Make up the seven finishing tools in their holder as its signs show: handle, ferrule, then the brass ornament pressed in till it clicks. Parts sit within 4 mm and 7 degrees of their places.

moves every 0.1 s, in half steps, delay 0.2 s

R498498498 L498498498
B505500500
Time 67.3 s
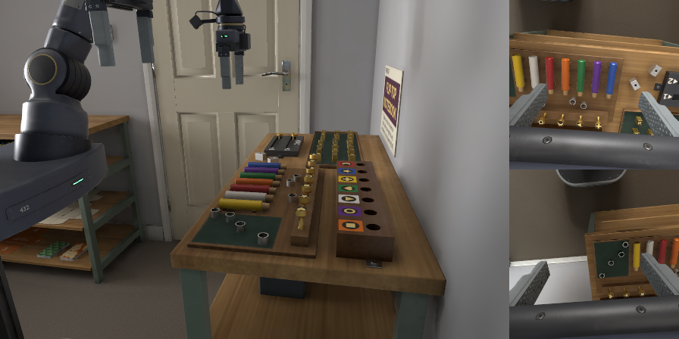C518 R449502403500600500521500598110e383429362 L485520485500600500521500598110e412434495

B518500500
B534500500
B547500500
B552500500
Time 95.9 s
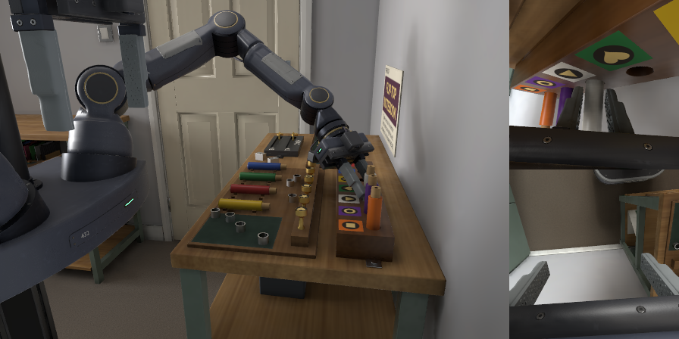C518 R464512337500600500521500598110e386440338 L554567416536564432589500547032e481488498

L495494507
L485480524
L472468543506496507500
L461466558517488523500
L456474563528482535500
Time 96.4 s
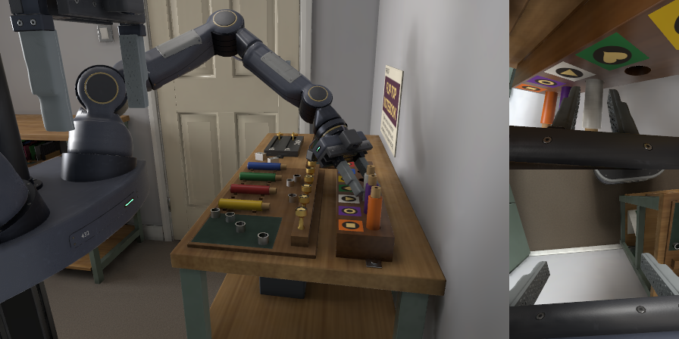C518 R464512337500600500521500598110e386440338 L553566417535564432589500547032e480486500

L454482561531478540500
L452490562532478542500
L448496562534478544500
L448500562534478544500
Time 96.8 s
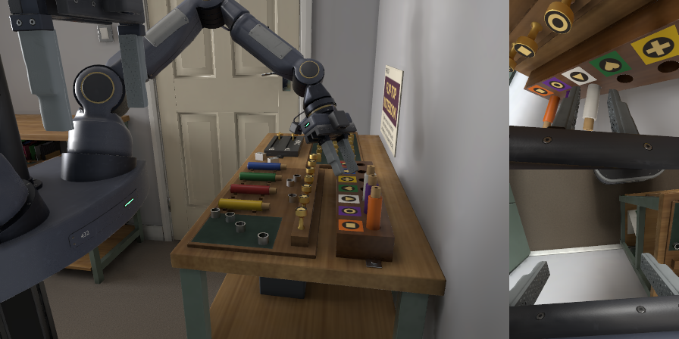C518 R464512337500600500521500598110e386440338 L544560430527581448581510557032e471468492

L446502561534476544500
L445504559534476544500
L445506559534478544500
L443506557532478542500
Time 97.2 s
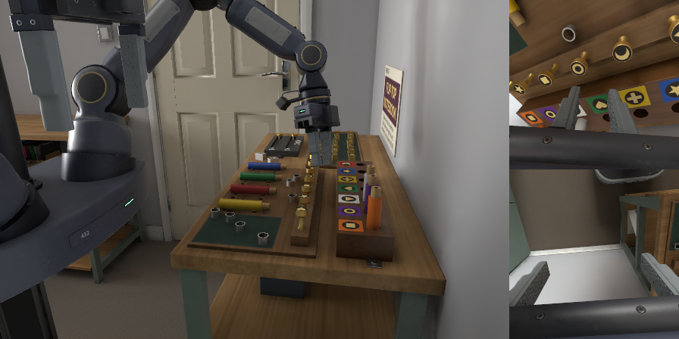C518 R464512337500600500521500598110e387440338 L533560443505596472566518573032e468460481

L443508557532478542500
L442510555534478542500
L444510553534480542500
L444512553532480542500
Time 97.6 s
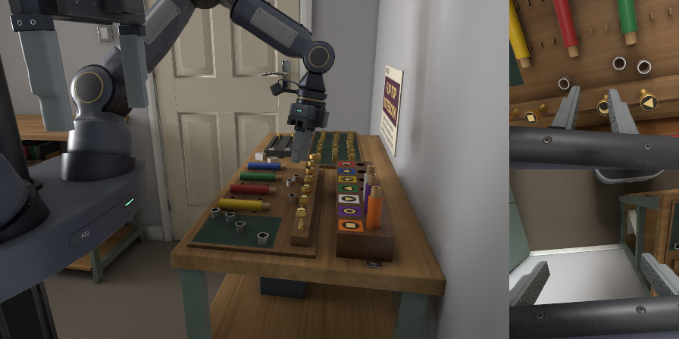C518 R464512337500600500521500598110e387440338 L521561456477597493546517587032e471462475

L444516553532478542500
L447522550529480539500
L459530538520486526500
L473530524509494512500
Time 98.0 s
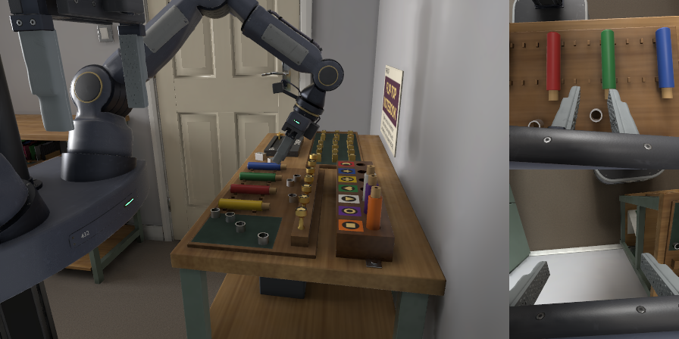C518 R464512337500600500521500598110e386440338 L510564467448585509528506596032e477468470

L486518511503498503500
hold
L498500500500500500500
hold
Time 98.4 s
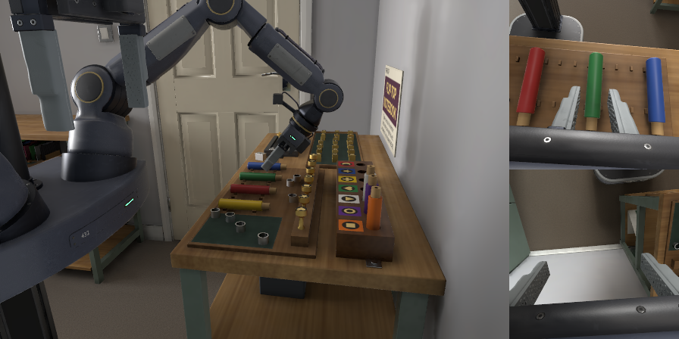C518 R464512337500600500521500598110e386440338 L504570473437577513521500598032e481474470

L496506501
L488522501
L482534502
L482534504
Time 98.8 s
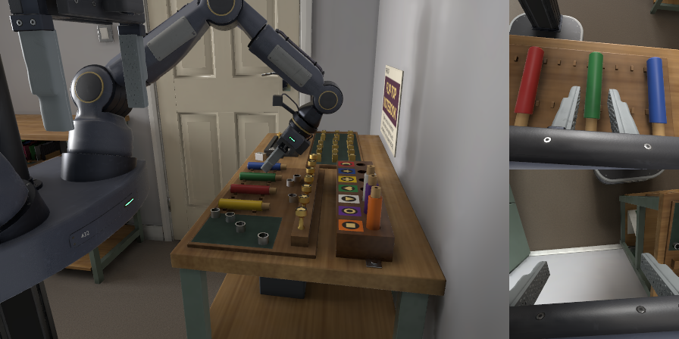C518 R464512337500600500521500598110e386440338 L503571473437577513521500598032e481474470

L486526503500500500478
hold
hold
hold
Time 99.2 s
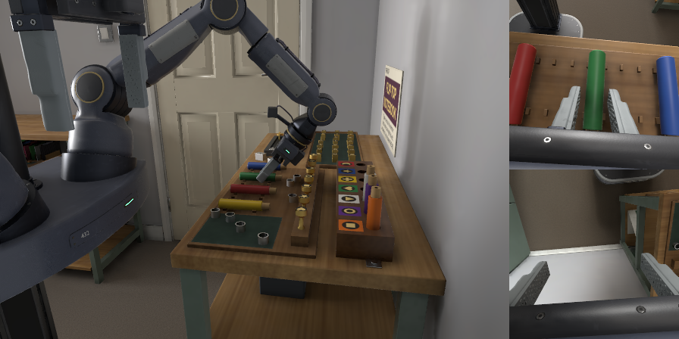C518 R464512337500600500521500598110e386440338 L500578473437576513521501598032e483476470

hold
hold
L500488500500500498500
L503464497497502495500
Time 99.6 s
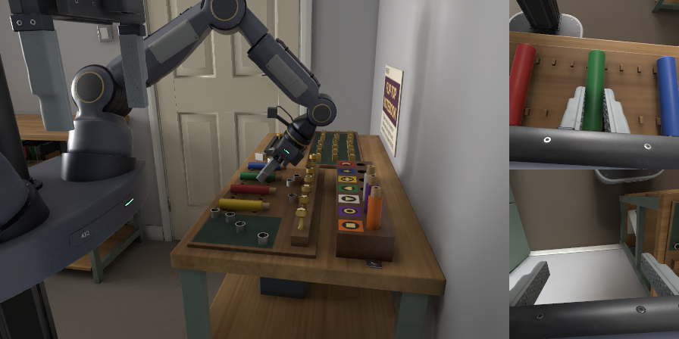C518 R464512337500600500521500598110e386440338 L500578473437577513521500598020e483476470

L512442491491506488500
L528436480482514475500
L542440468474520465500
L551450462469522460500
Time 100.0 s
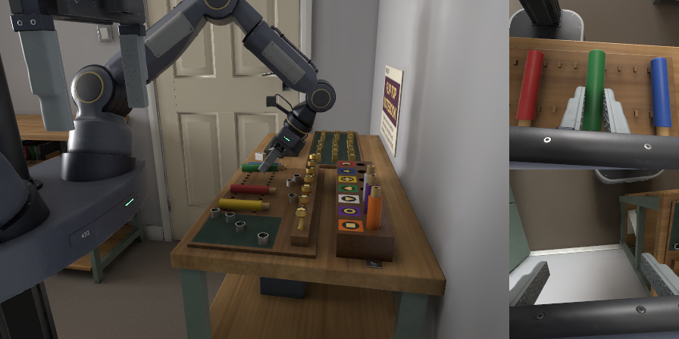C518 R464512337500600500521500598110e386440338 L503570472443581511524504597020e479471471

L559454459466522458500
L560460456466522458500
L561464452468522458500
L563466452468522458500
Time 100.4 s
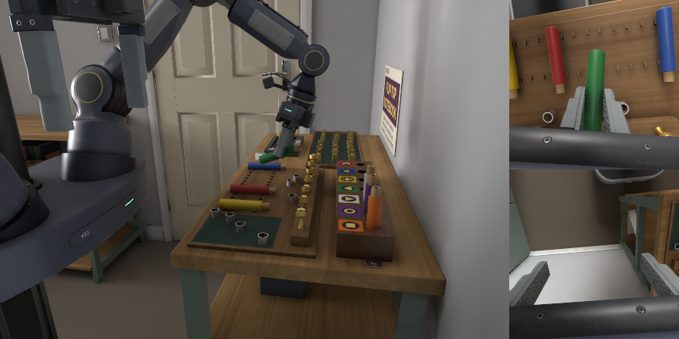C518 R464512337500600500521500598110e387440338 L514559464470595498542515589020e469460476

L563468450468522458500
L565470449468520458500
L566472447466522456500
L567474449466522458500
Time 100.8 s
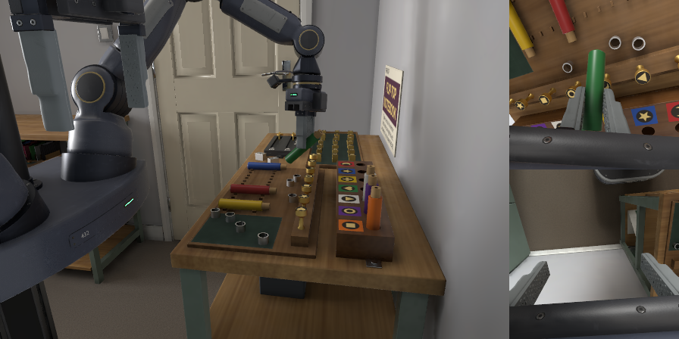C518 R464512337500600500521500598110e387440338 L528552453499598478562518577020e463456482

L566478447468522456500
L564486445468520458500
L564496445468522458500
L564510445469522460500
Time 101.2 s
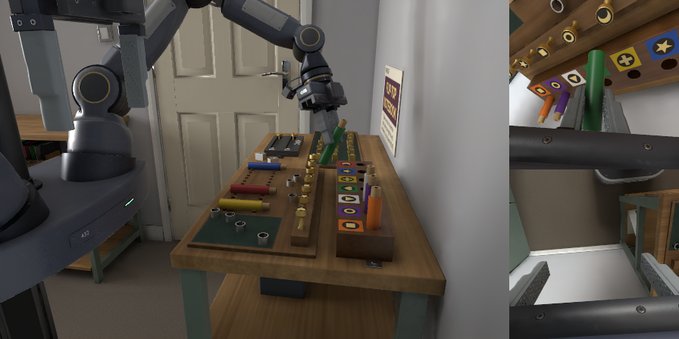C518 R464512337500600500521500598110e387440338 L543548442522586454578512561020e463459489

L553524454472518465500
L535538472481510478500
L516540488492504490500
L503524495497502497500
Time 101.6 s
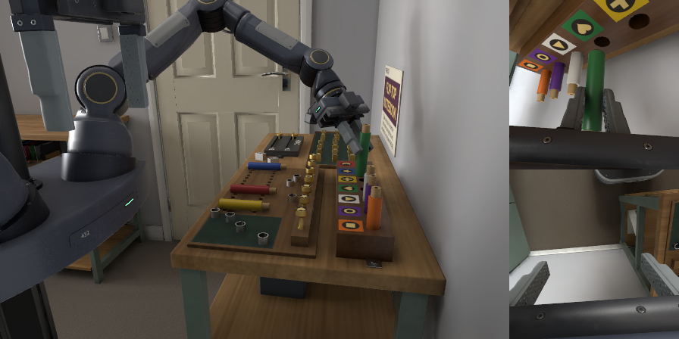C518 R464512337500600500521500598110e387440338 L555551431535567434588501548020e471472498

hold
L496500499
hold
hold
L498504500
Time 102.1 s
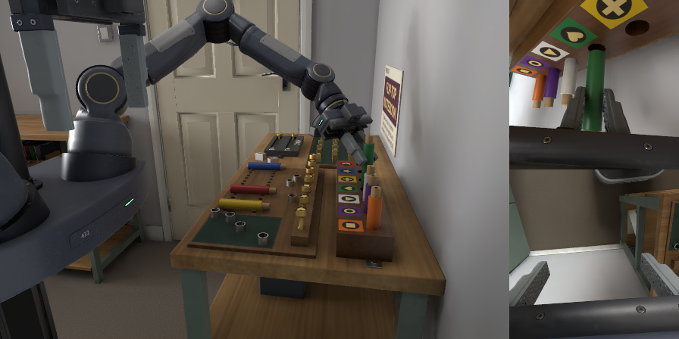C518 R464512337500600500521500598110e386440338 L556555430536564432588500547020e474479501

L496508501
L497510503
L498514500
L498524500
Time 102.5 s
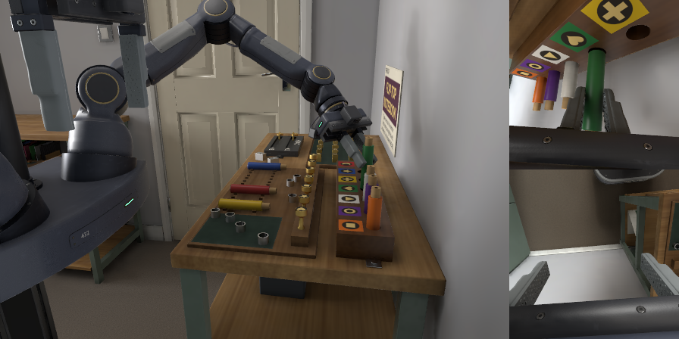C518 R464512337500600500521500598110e386440338 L556557430536564432588500547020e475479501

L498536500
L498536500
L498530500
L498520500
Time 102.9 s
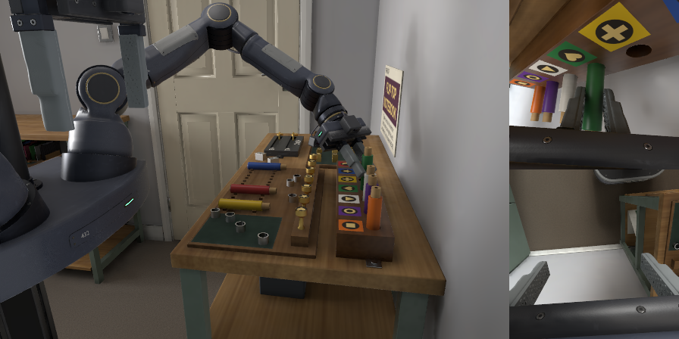C518 R464512337500600500521500598110e386440338 L556563430536564432588500547020e476483502

L498512500
hold
hold
L498500500500500500512
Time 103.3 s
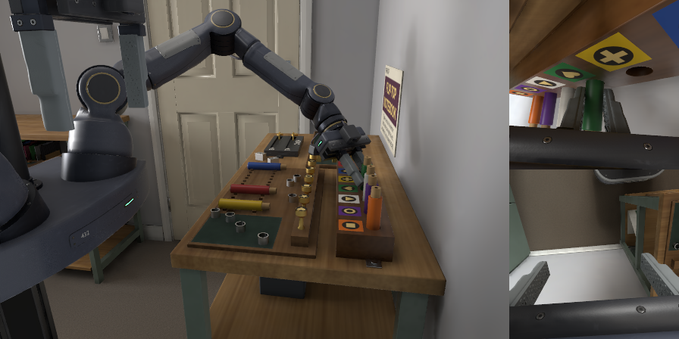C518 R464512337500600500521500598110e386440338 L556567430536564432588500547020e478487503

hold
hold
hold
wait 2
L496496501
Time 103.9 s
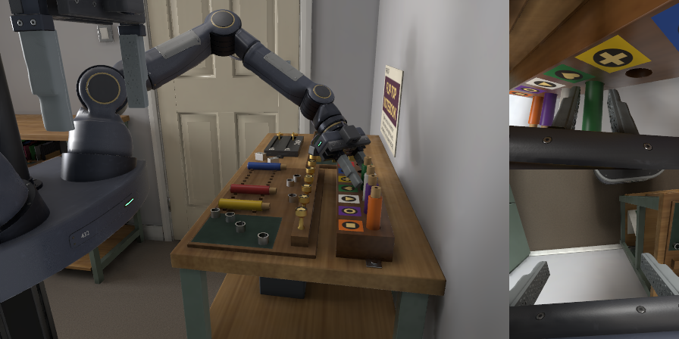C518 R464512337500600500521500598110e387440338 L556567430536564432588500547032e478487503

L489484515
L478468531503498503500
L461464535512492516500
L444470526523486530500
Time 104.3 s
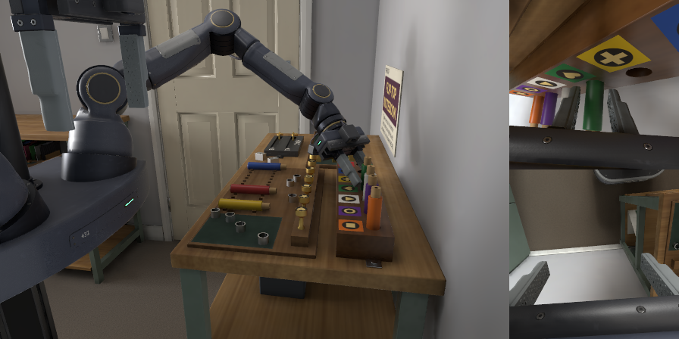C518 R464512337500600500521500598110e386440338 L556566431536564432588500547032e477486504

L436480514529480539500
L434490506531478540500
L433496500532478542500
L430496497534478542500
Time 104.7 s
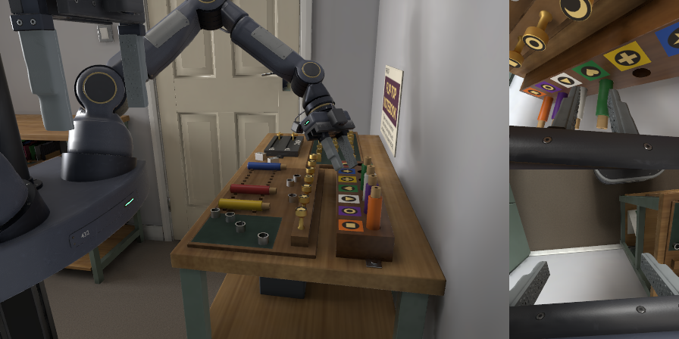C518 R464512337500600500521500598110e386440338 L547560437530576442584507554032e470468495

L429498495534478542500
L428500491534478544500
L430502491534478544500
L430504489534478544500
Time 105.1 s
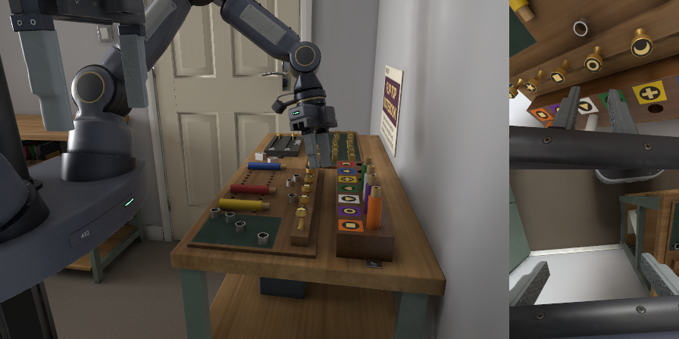C518 R464512337500600500521500598110e387440338 L533559437512593465570517569032e466458478

L428506487534478544500
L430506487534478542500
L432506486532478542500
L433508484531478540500
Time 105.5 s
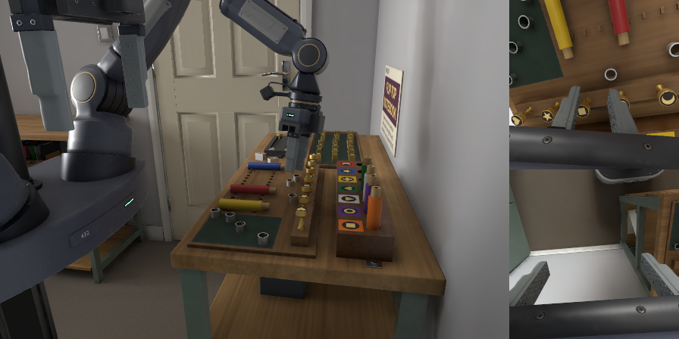C518 R464512337500600500521500598110e387440338 L516560434481598491549517585032e468458464

L433516484532478542500
L435522483532478542500
L450532488523484532500
L465540491514490519500
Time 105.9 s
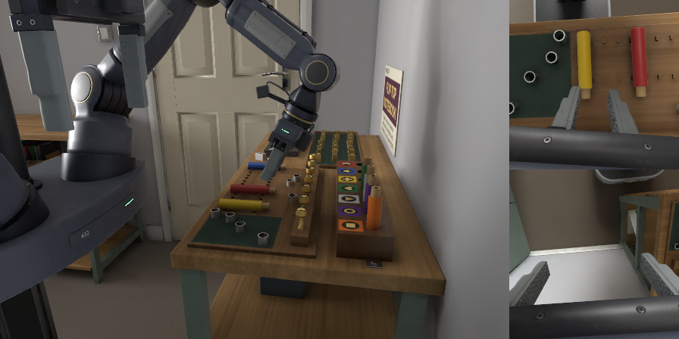C518 R464512337500600500521500598110e386440338 L502563431452587508530508595032e473464452

L481530496
L494512499500498502500
hold
hold
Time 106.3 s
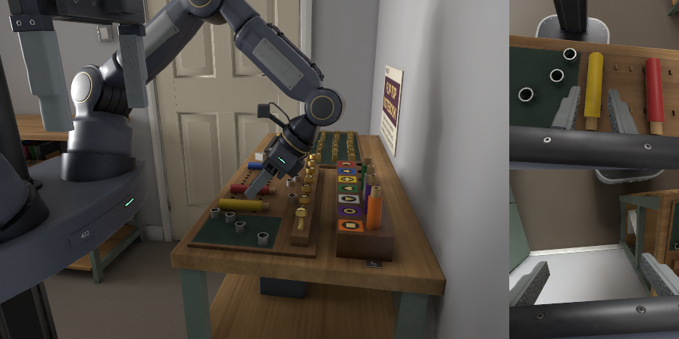C518 R464512337500600500521500598110e386440338 L494570429437577514521500598032e478472446

hold
hold
hold
L498498502
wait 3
L491518504
L483534506500502500500
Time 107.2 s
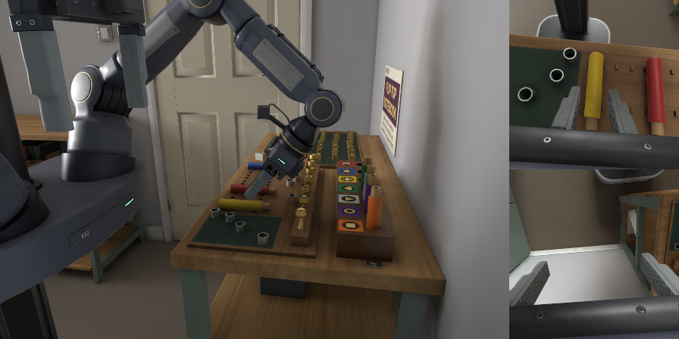C518 R464512337500600500521500598110e386440338 L494570429437577513521500598032e478473446

L481538506
L484530503500500500478
L488516503
L494504501
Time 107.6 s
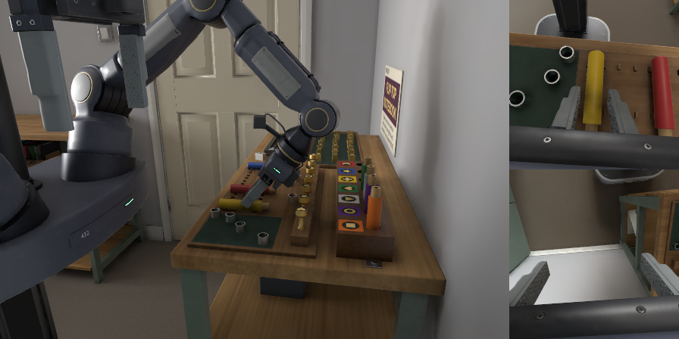C518 R464512337500600500521500598110e386440338 L492576429437577514521500598032e479475445

hold
hold
hold
L500494502
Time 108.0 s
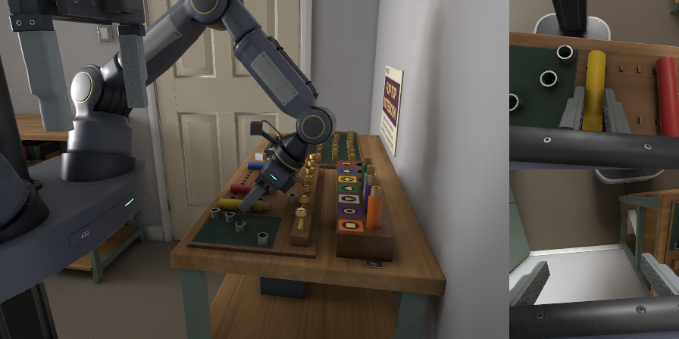C518 R464512337500600500521500598110e386440338 L491578430437577514521500598021e480475445

L504472501497502497500
L511448504494504491500
L528436508483512479500
L550438514474518467500
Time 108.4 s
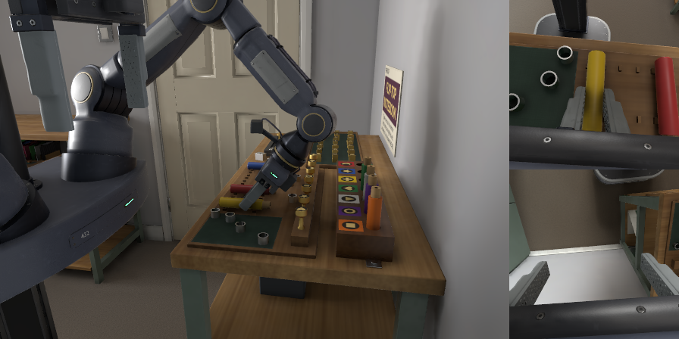C518 R464512337500600500521500598110e386440338 L491576430438577513522500598020e479474446

L565444515469522460500
L567454516469522460500
L573460517468522458500
L576462518468522458500
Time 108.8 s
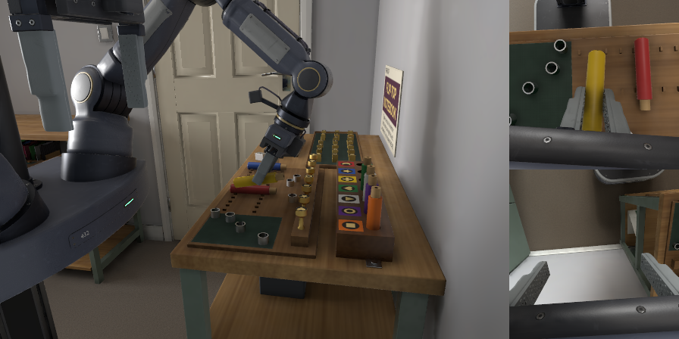C518 R464512337500600500521500598110e386440338 L501563432457590505534510593020e471461455

L578464518468522458500
L578468518468522458500
L580470518468522456500
L580472518468522458500
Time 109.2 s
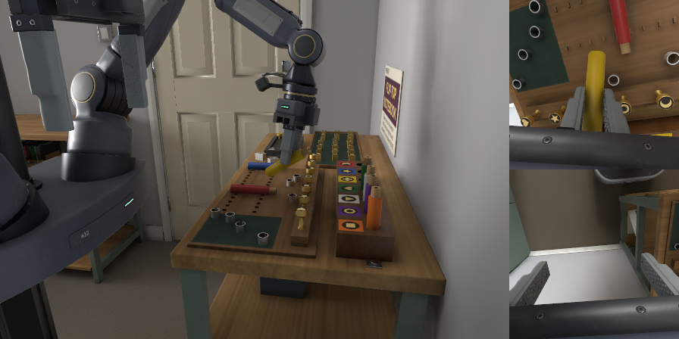C518 R464512337500600500521500598110e387440338 L517555435486598488553518583020e464455468

L580474518468522458500
L581478517466522458500
L579484516466522458500
L581492517466522456500
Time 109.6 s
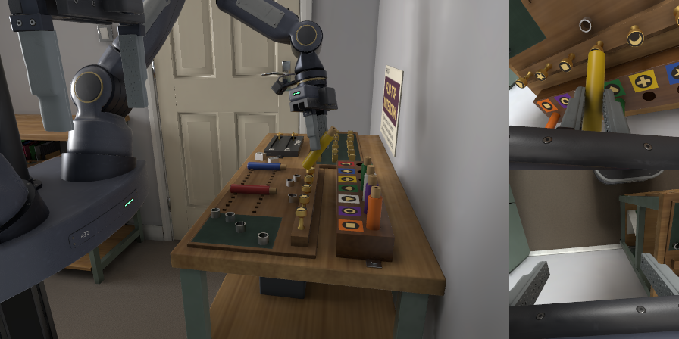C518 R464512337500600500521500598110e387440338 L535549439513593465572516568020e463455481

L578504518468520458500
L573518517471520461500
L550534512480514474500e534576546
L526544507489506488500
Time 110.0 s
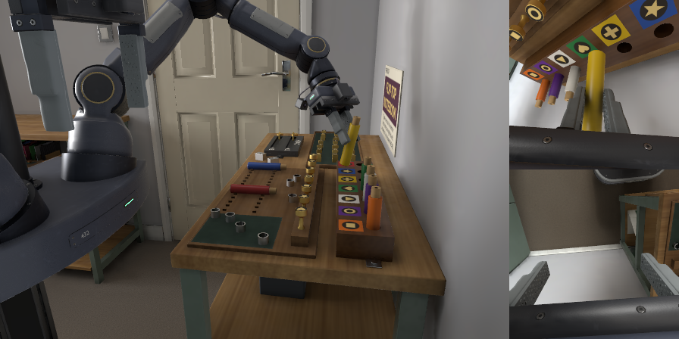C518 R464512337500600500521500598110e386440338 L552548443531575441585506553020e468466496

L506528501497502495500
L500510500500500498500
hold
hold
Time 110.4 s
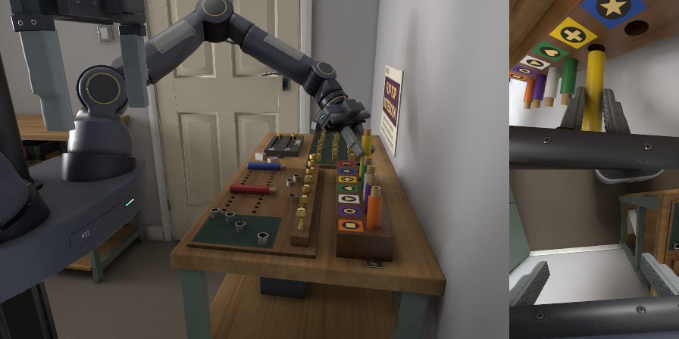C518 R464512337500600500521500598110e386440338 L560555445536564432588500547020e473478503

hold
hold
L495498497
hold
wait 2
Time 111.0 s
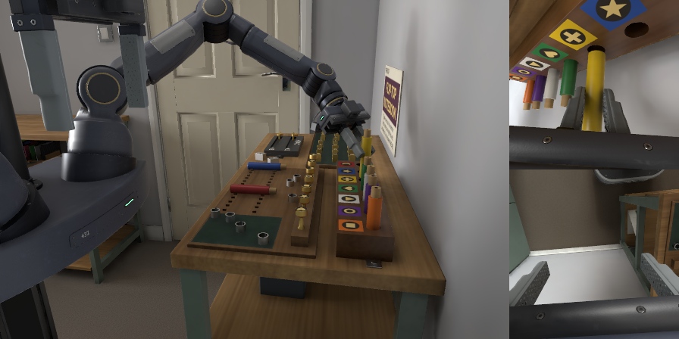C518 R464512337500600500521500598110e386440338 L560555445536564433588500547020e473478503

L500502498
L499506496
L499510496
L498512498
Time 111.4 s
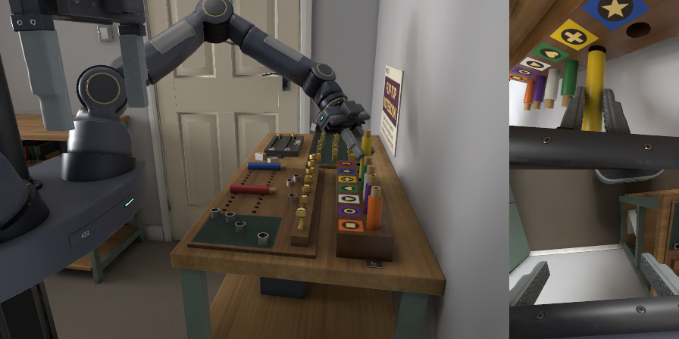C518 R464512337500600500521500598110e386440338 L560556444536564432588500547020e473479503

L498522500
L498534500
L498548500
L498562498
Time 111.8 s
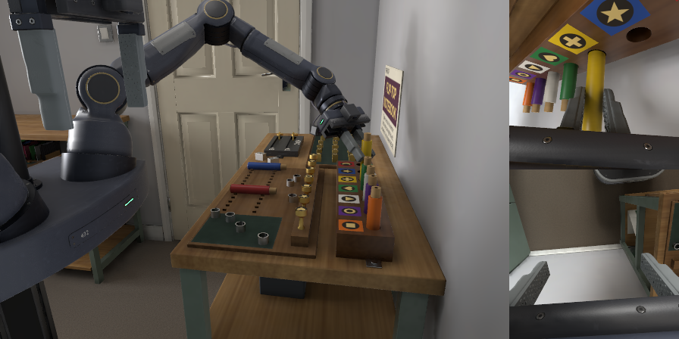C518 R463512337500600500521500598110e387440338 L560557444537563432588499547020e474480504

L499530496
L498512498
L498506498
hold
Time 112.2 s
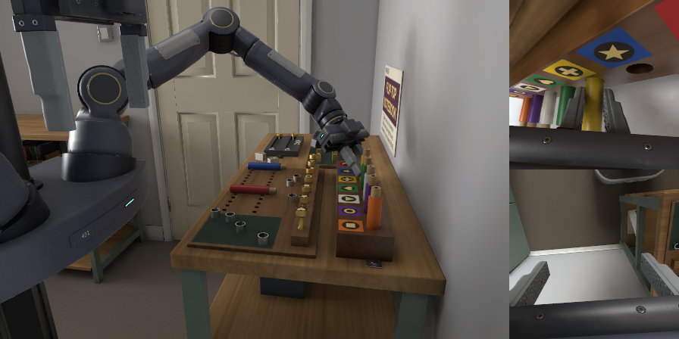C518 R464512337500600500521500598110e387440338 L560567444536564433588500547020e476485504

hold
L498498500
hold
hold
hold
L498498498500500500512
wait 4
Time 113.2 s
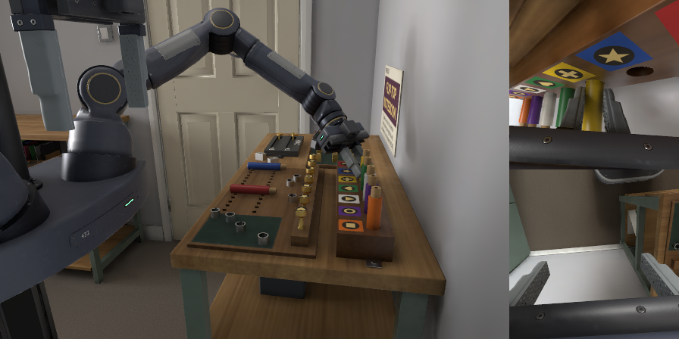C518 R464512337500600500521500598110e386440338 L560567444536564432588500547021e476486505

hold
L495492507
L485476526502500500500
L472466543508496507500
L463466555517488523500
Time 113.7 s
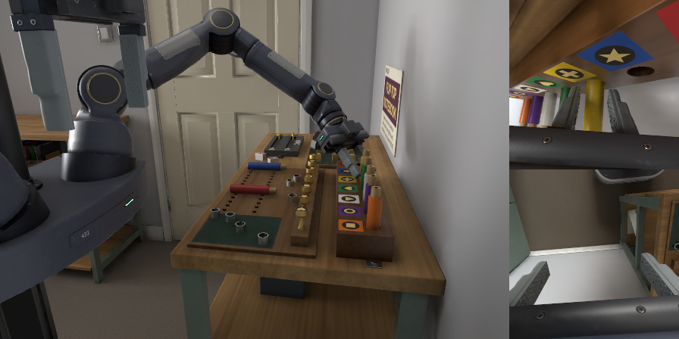C518 R464512337500600500521500598110e386440338 L559567444536564432588500547032e476486505

L457476556526482535500
L453482557531478540500
L449490556532478542500
L449496556532478544500
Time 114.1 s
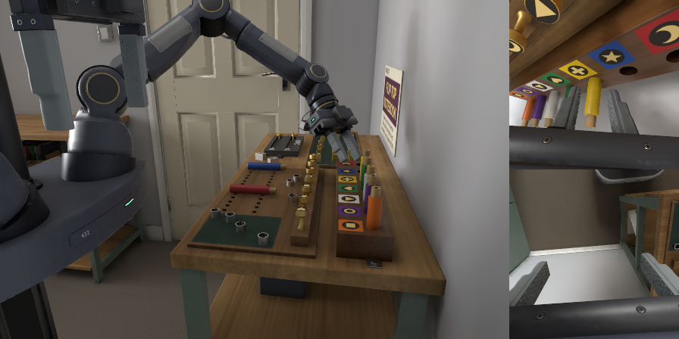C518 R464512337500600500521500598110e386440338 L553560455531576443584506554032e470473501

L446500555534476544500
L444502553534476544500
L444502553534478544500
L444506551532478542500
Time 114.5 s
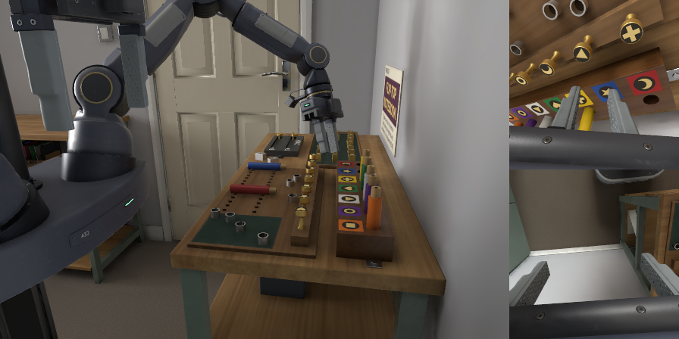C518 R464512337500600500521500598110e387440338 L542560467512593466570516570032e468464490

L442508552534478544500
L439508550534478544500
L441508548532478544500
L440510546532478542500
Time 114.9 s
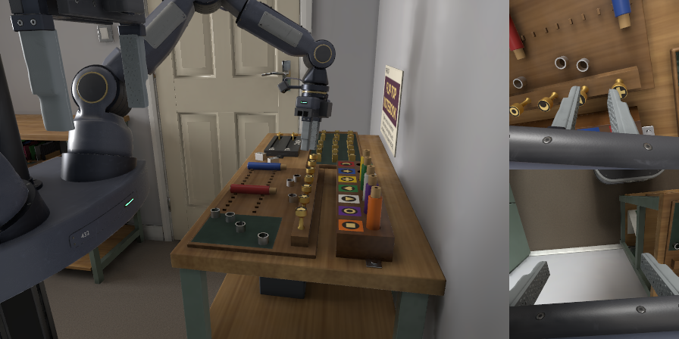C518 R464512337500600500521500598110e387440338 L530561478485598489552517584032e471464482

L440514546532478542500
L442516543532478542500
L445522541528482537500
L459530529520488524500
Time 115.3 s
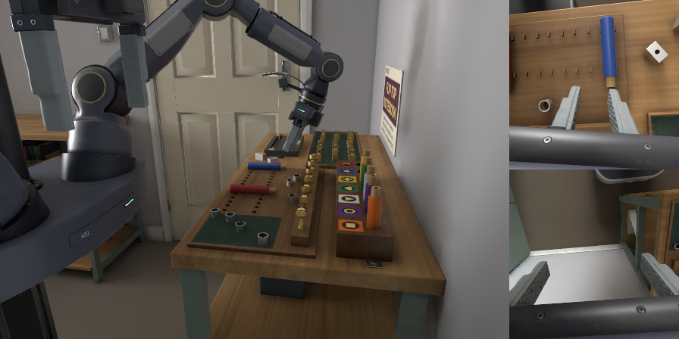C518 R464512337500600500521500598110e386440338 L518563488455589506532510594032e477470477

L472530520511492514500
L486518509
hold
L498500500
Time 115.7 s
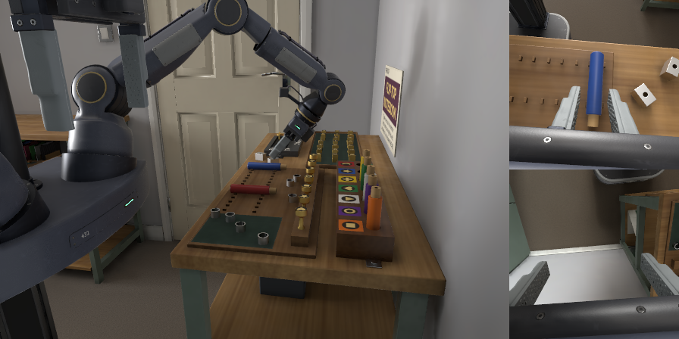C518 R464512337500600500521500598110e386440338 L509569494437577513521500598032e483478475

hold
hold
L490516500
L482534502
L480538504
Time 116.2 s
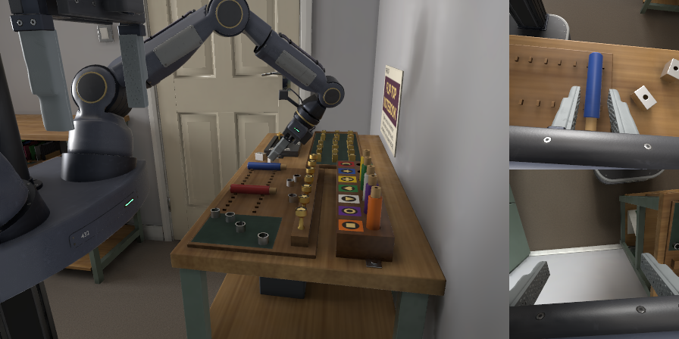C518 R464512337500600500521500598110e386440338 L509570495437577513521500598032e483478475

L484530503500502500478
L490516502
L496506499
hold
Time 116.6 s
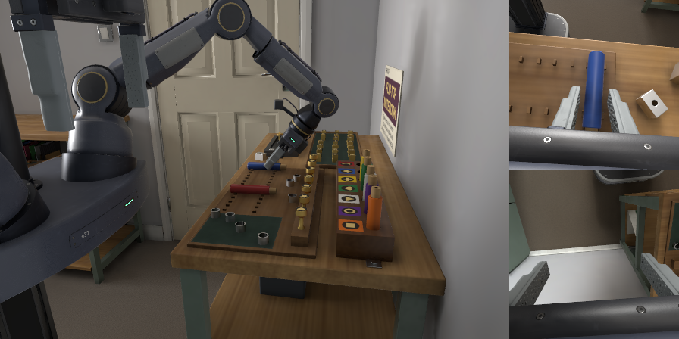C518 R464512337500600500521500598110e386440338 L505577496437577514521500598032e484480476

hold
hold
L500494498
L502472498497502497500
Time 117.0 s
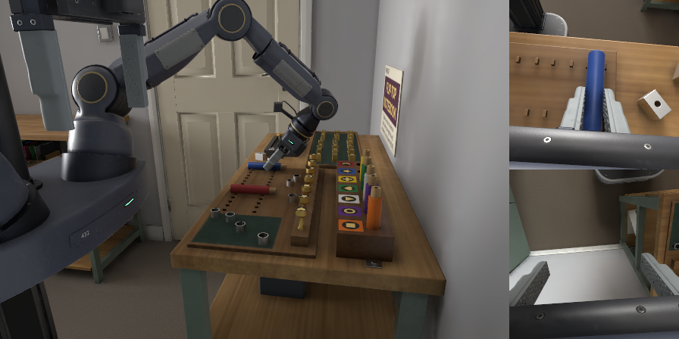C518 R464512337500600500521500598110e386440338 L505578496437576514522500598020e484481476

L507446494494504491500
L524436487483510477500
L540440477474518467500
L551448471469522462500
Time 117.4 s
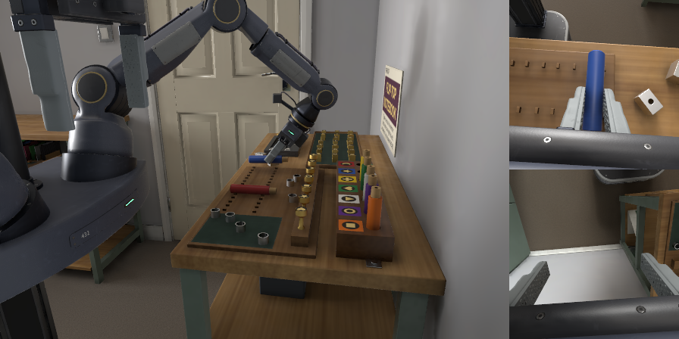C518 R464512337500600500521500598110e386440338 L507571494441580513524502597020e482476476

L555454463469522460500
L561456462468522456500
L561462460468520458500
L565464459466522458500
